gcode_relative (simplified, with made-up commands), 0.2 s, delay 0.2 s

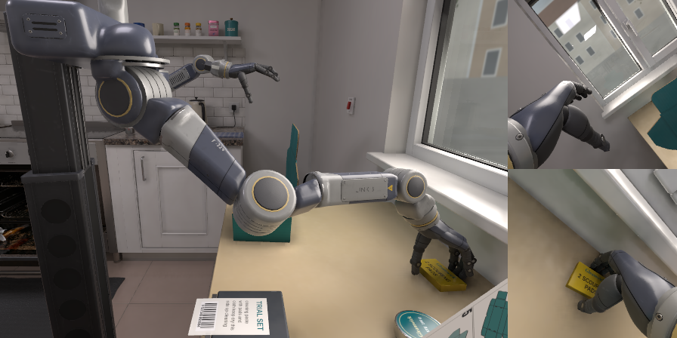R 701 -340 839, 1 0 -100, 98 -20 1, 74, tips 15 2 125, 21 91 126, 4 91 125, -13 91 122, -27 93 108. L 469 252 1223, 58 -27 -77, -69 32 -64, 96, tips 15 12 123, 21 -106 124, 4 -107 125, -13 -107 121, -28 -101 104. Base. Camera 139 -810 1231, 26 93 -26, 96 -27 1

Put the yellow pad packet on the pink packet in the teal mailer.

T1 G91 G1 X0.0 Y0.0 Z0.0 A0.0 B0.0 C0.0 S61.8
T1 M100 (thumb) 0.0 2.3 0.0
T1 M100 (index) 0.0 -2.3 0.0
T1 M100 (middle) 0.0 -2.9 0.0
T1 M100 (ring) 0.0 -2.9 0.0
T1 M100 (little) 0.1 -1.3 0.9
T2 G91 G1 X-0.4 Y0.1 Z0.1
